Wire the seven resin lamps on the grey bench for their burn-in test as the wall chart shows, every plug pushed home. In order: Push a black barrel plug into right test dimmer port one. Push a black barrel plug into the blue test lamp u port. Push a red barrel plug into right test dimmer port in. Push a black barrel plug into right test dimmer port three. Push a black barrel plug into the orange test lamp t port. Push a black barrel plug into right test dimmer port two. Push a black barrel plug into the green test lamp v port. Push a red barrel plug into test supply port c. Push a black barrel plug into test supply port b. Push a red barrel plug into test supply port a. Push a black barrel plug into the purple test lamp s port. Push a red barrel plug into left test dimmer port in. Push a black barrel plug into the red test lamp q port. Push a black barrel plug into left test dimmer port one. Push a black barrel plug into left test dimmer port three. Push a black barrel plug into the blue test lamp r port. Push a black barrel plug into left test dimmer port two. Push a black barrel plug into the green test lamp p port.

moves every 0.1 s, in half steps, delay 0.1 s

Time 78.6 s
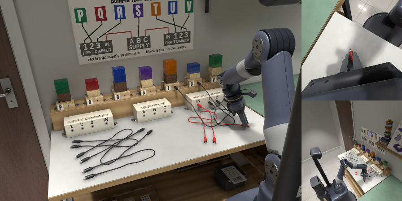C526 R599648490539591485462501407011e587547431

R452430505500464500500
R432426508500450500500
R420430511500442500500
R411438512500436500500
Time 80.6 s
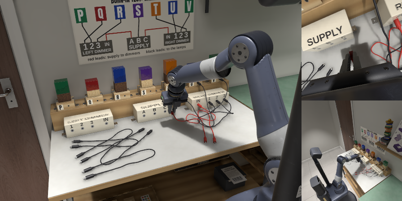C526 R514642511488590541595499530011e566550427

R488526530
R499510515
R502502505
hold
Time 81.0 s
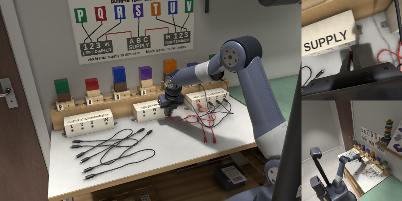C526 R513646515487590541595500531011e564553432

hold
hold
hold
R503498497
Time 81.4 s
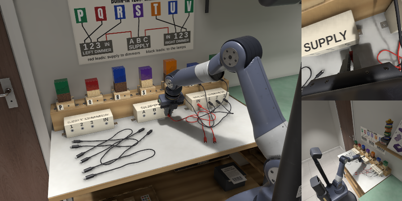C526 R513646515487590541595500531011e564553432

hold
R503498499
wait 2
R499498510500498500500
R495498521
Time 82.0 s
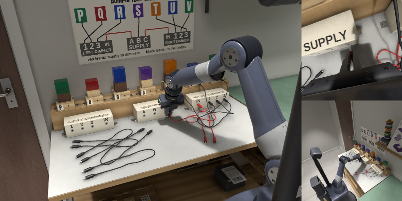C526 R512646516487590541595500532011e564553432

R494498523
R493498521501500503500
R495498521
R494498523
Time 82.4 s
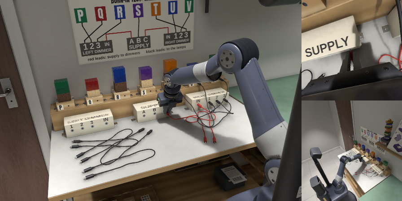C526 R511646520486591539595500532011e562555435

R495498521
hold
R501498504
R503498497
